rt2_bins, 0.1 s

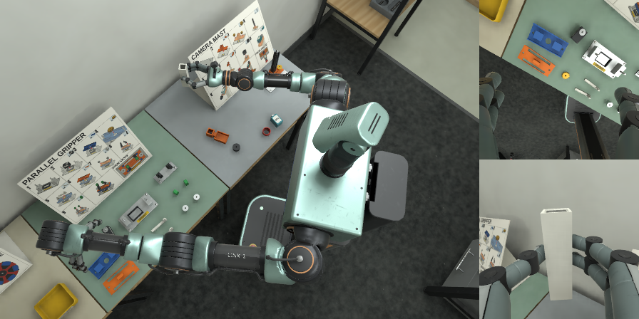R 588 -386 272, 99 13 -2, 13 -99 -7, 22, tips 0 -20 145, 12 18 146, -12 18 146. L 694 318 306, 0 0 -100, 0 -100 0, 126, tips 0 75 145, 12 -74 147, -12 -74 147. Base. Camera 241 320 1434, 5 -33 -94, -97 -23 3

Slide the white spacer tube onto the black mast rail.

0 115 123 122 125 127 121 241 128 128 128 128 128 128 128 128 128 128 128 128 128 128 128 0 128 128 128 128 128 128 128 128 128 128 128 128
